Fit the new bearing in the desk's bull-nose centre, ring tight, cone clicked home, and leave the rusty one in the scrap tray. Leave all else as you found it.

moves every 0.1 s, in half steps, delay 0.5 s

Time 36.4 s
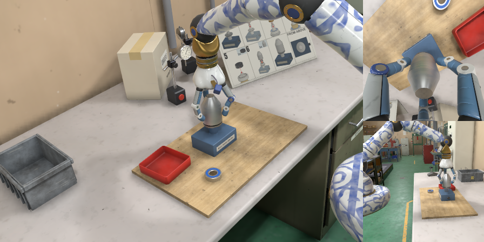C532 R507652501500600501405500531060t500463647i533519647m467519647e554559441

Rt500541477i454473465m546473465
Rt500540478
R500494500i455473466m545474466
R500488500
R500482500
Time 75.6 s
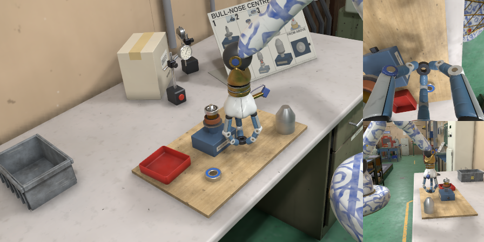C532 R525669482500600499498499400024t500480646i518510646m484510645e583550463

R500502500
Rm505496498
hold
Rt500505498i494495497m505497498
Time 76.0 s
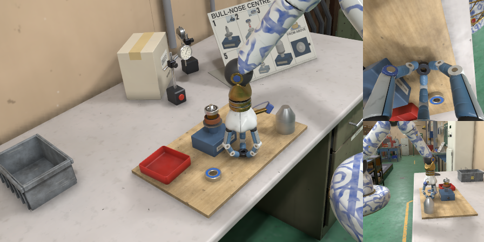C532 R526678482500600499485500401024t500480646i518510646m484510645e577554465

Rt500502499i498498499m502499499
R500500500500502500500t500499500i501500500m499500500
Rt500499500i501501500m499500500
R500498500t500498500i502501500m498501500
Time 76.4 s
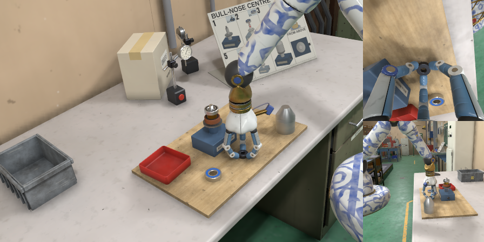C532 R526679482500600500485500401025t500480646i517511646m482510645e577555465

R502488500t500497500i502501500m498501500
R500474500t500494500i505503500m495503500
R500450500t500489500i510505500m490506500
R496426502t500490500
R492410508500498500500i507503500
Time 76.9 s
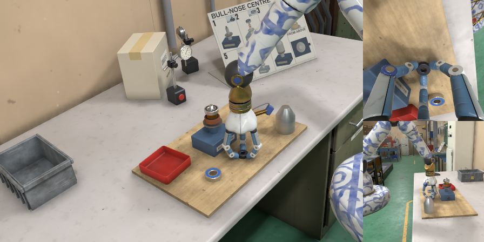C532 R526679482500600500484500401027t500478646i518511646m481511646e577555465

R486404514m497502501
R478406522
R468410530
R456420542
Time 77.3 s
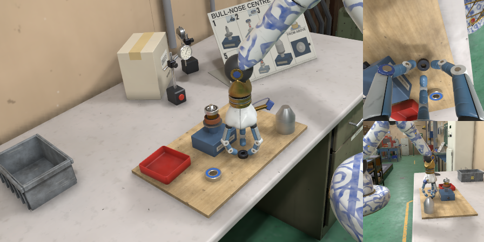C532 R526673482500600500484500401040t500472646i523514646m477514646e579552463

R446436552
R442464556
R446490554
R462510536
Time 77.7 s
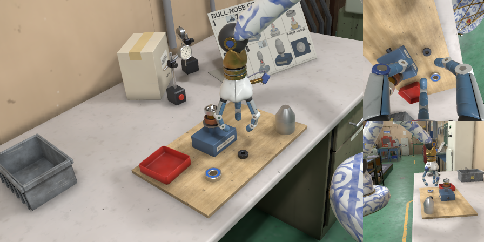C532 R523652485500600500485500401054t500465646i530517646m470518647e586545458

R480520520
R494514508
hold
hold
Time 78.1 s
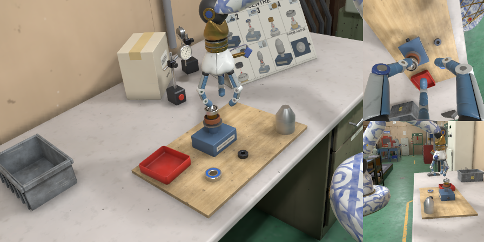C532 R512639495501600500485500401054t500465646i530517646m470518647e581550462

R500500500
R500502500
R498510500
R498518500
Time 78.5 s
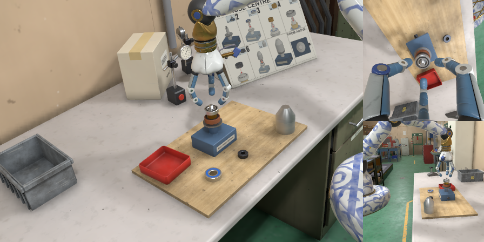C532 R507641501501600500485500401054t500465646i530517646m470518647e576555466

R498528500
R500532498
R500526500
R500518500
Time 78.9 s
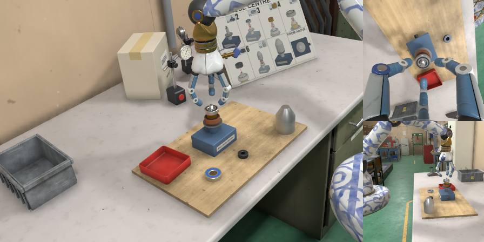C532 R507642501500600500485500401054t500465646i530517646m470518647e576555466

hold
R500502500
hold
hold
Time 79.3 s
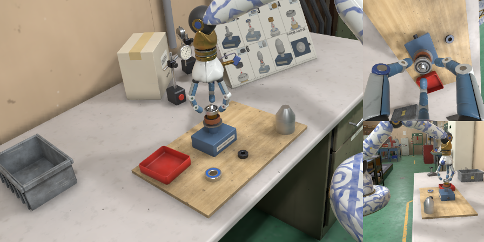C532 R506648500500600500485500401054t500465646i530517646m470518647e575557467

Rt500504500i496498500m504497500
hold
Rt500504500i496498500m505497500
Rt500504500i496498500m505497500
Rt500504500i496498500m505497500
Rt500504500i496498500m505497500
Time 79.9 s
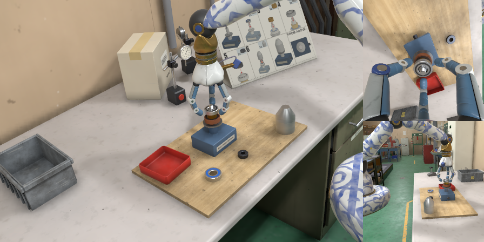C532 R506650501500600500485500401054t500465646i530517646m470518647e575557467

Rt500499500i496498500m500500499
Rt500501500i499500500m502499499
Rt500505498i494497498m508495497
Rt500509497i491495496m512493495
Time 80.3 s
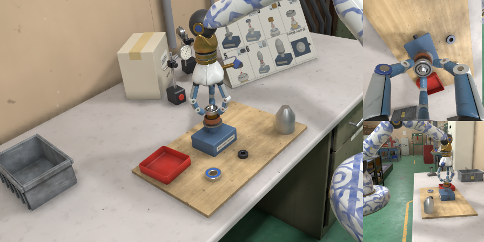C532 R506650501500600500485500401043t500470646i526515646m475514647e575557467

R500494500m511493496
R500482500m510494496
R502466500500502502500
R504450502500504502500
R514452516500508500500t500508498i491495497m511494496
R528472538500512500500t500509497i490494496m512493495
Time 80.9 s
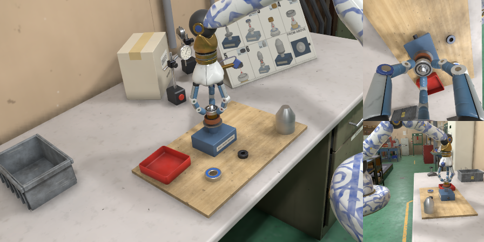C532 R506650501500600500485500401038t500472646i523513646m478513647e575557467

R540500556500520500500t500510496i488493495m513492494
R548526564500526500500t500511496m514491494
R548550564500530500500
R546566558500534500500i487493494
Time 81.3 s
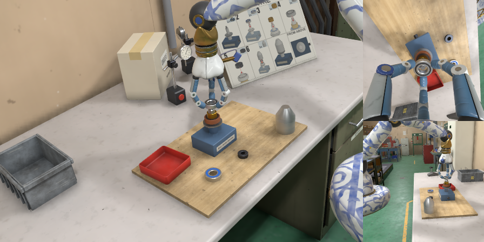C532 R507643501499600500483500401037t500472646i523513646m478513646e577555466

R538578550500534500500
R530584540500532500500
R522588530500530500500
R516586520502526500500
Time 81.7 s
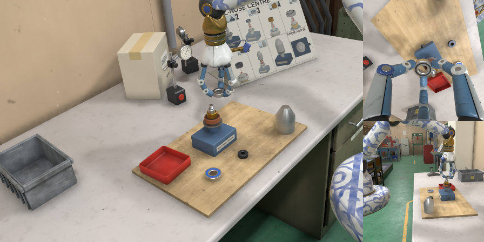C532 R515642511499600500470500405037t500473646i523513646m478513646e580555468

R508572512502518500500
R502552504502512500500
R500536500
R500524498
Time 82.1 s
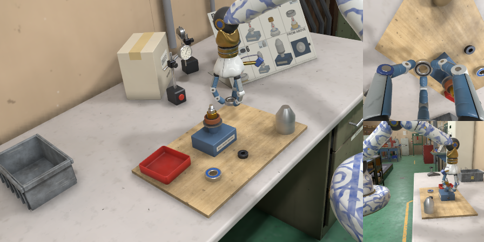C532 R523659522500600500447499415037t500473646i522513646m478513646e581561475

R500514500500500500500
R502506500
hold
hold
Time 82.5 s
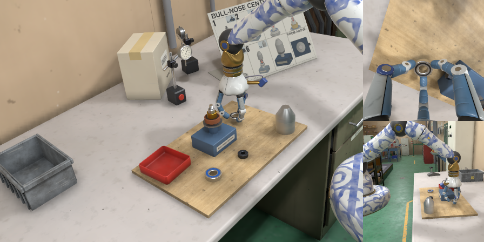C532 R526675526500600500434500424037t500473646i522513646m478513646e578568480

hold
Rt500505499i494496498m507495498
Rt500499500i499500500m501500500
Ri501500500m499500500
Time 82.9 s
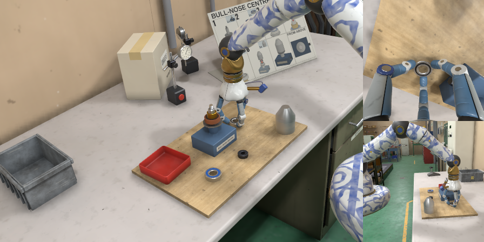C532 R526679525500600500434500425037t500473646i522513646m478513646e577570481

R500498500t500499500i501501500m499501500
R500488500t500498500i502501500m498501500
R500472500t500497500i502501500
R498448496t500494500i505503500m494504500
R494426492t500496500i505503500
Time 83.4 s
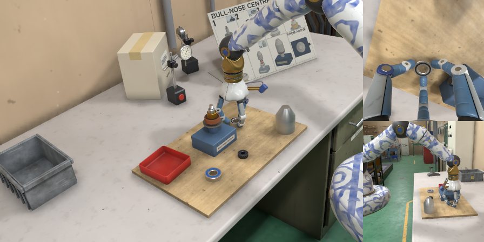C532 R526679525500600500434500425039t500471647i523513646m477513647e577570481

R488412484500498500500
R482408474
R474412462498498500500
R464418454
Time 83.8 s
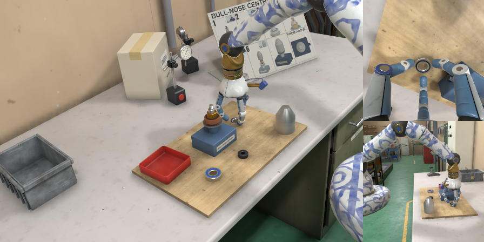C532 R526674525500600500434500425044t500469647i525515646m475514647e577568480

R456430444500498500500
R450442436
R450462434498498498500
R454482438
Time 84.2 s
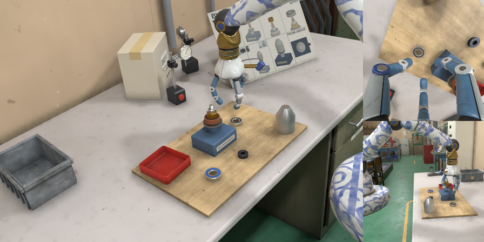C532 R523655521499600501435500424053t500465647i530517646m470518647e580560474

R466502458498498500500
R482514478
R494512492
R500504498500500500500
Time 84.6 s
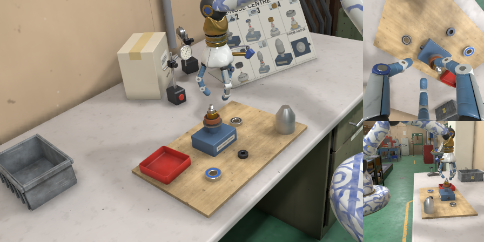C532 R513641508499600501436500423054t500465647i530517646m470518647e578554465

hold
R500500500
R500502500t500503500i498499500m503498499
R500514500t500505500i496498500m505497499
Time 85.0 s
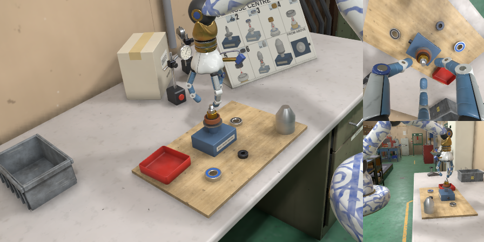C532 R506642501500600500436500423054t500465647i530517646m470518647e574554462

R500528502t500505500
R500540502i496498500m503498500
R500544500t500503499i496498499m504497499
R500538500t500501500i499499500m501499500
R500526500t500503499i497498499m503498499
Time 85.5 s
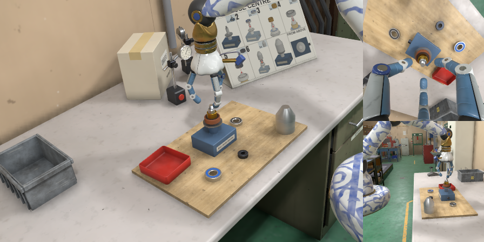C532 R506642500500600500436500423053t500466647i530517646m470518647e574554462

R502512500t500507498i492495497m507496497
Rt500499501i500500501m499500501
Rt500497501
hold
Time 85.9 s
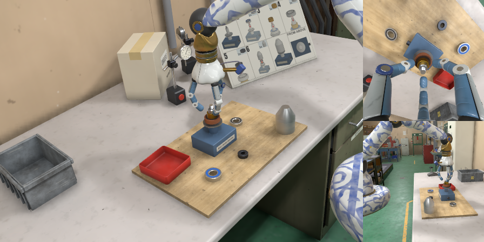C532 R506650501500600500436500423042t500471646i525515646m475515646e573556464

Rt500502500i499499500m501499500
Rt500505500i496497500m505498500
hold
Rt500504500i496498500m504498500
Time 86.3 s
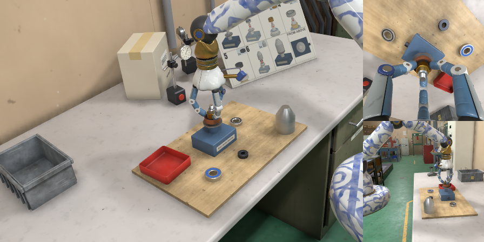C532 R507654500500600500436500423032t500476645i520512645m480512645e572557465

Rt500504500i495498500m504497500
Rt500504500i495498500m504497500
Rt500499500i496497500m501500500
Rt500503499i497498498m504498498
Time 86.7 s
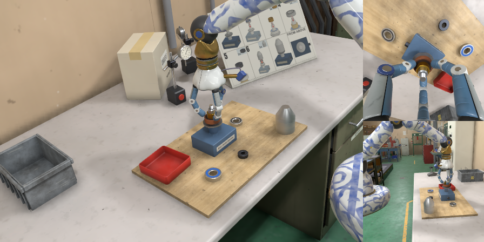C532 R507654501500600500436500423035t500474646i522513647m478513647e572557465

Rt500507497i492495495m509495495
Rt500509497i491495495m511494495
R500498500
R500486500m509494496
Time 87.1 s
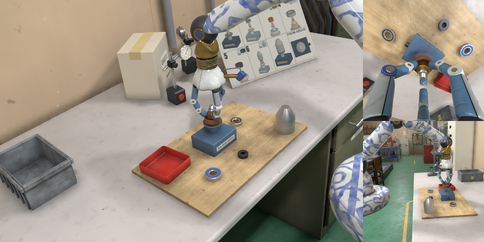C532 R507654501500600500436500423026t500478647i518510647m482511647e572557465

R500472500
R500454500
R502442500500498500500
R514448500500494500500
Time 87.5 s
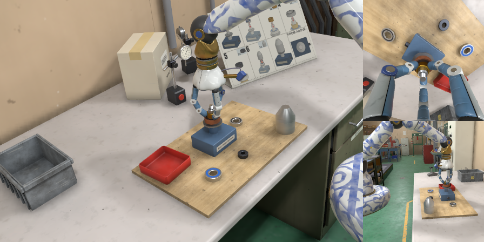C532 R507654501500600500436500423024t500479646i516509646m483510646e572557465

R530460500500486500500t500508496m510494495
R560480500500470500500i491494495m511494495
R582504502500456498500t500509496
R582538504500446498500i490493495m512493494e552482508
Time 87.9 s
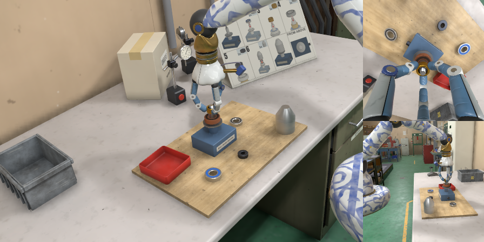C532 R506648501500600500436500423024t500479646i516509646m482510646e573555463

R568572504500438498500t500510496i489493494m513492493
R548592502500436500500i488493494
R530600500500438500500
R518598500500446498500
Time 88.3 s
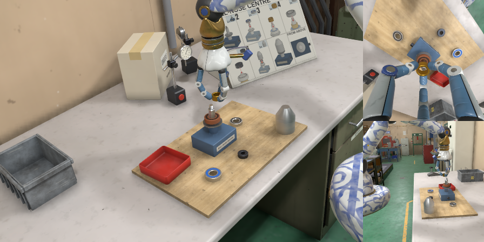C532 R514639501499600501447500415024t500479646i516510646m483510646e580550461

R510594502500454500500
R506574500502468500500
R502552500502480500500
R500534500
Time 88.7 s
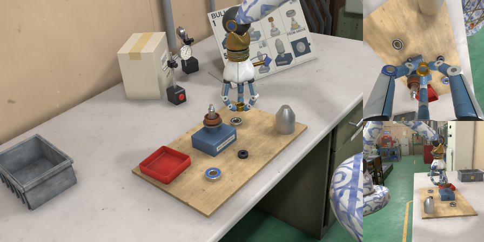C532 R529653501499600500489500401023t500479646i516509646m483510646e589548464

R500522500
R500510500
hold
R500500500
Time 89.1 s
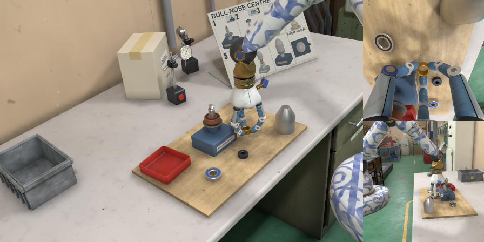C532 R531673501500600500524500403023t500479646i516509646m483510646e586556473

hold
Rt500508497i492494496m510494496
Rt500503499i497498499m503498499
Rt500499500i501500500m499500500
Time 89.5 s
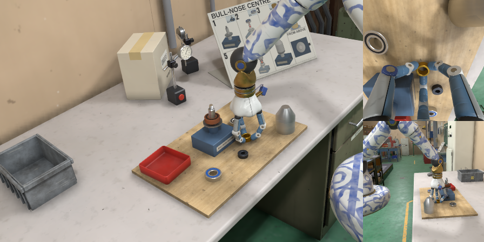C532 R531679501500600500527500404023t500480646i516509646m483510646e584559475

Rt500499500i501501500m499501500
R500498500t500498500i501501500m499501500
R500486500t500498500i502501500m498501500
R500470500t500494500i506503500m495503500
R500442500t500489500i511506500m490506500
R498416500t500487500i513507500m488507500
R498400498t500491500
R494392498
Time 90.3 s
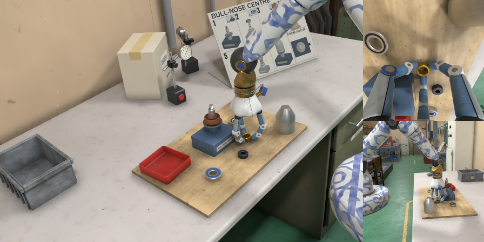C532 R531678501500600500527500404028t500477646i518511646m481511647e584559475

R488392500
R482392500
R472398498
R458410498
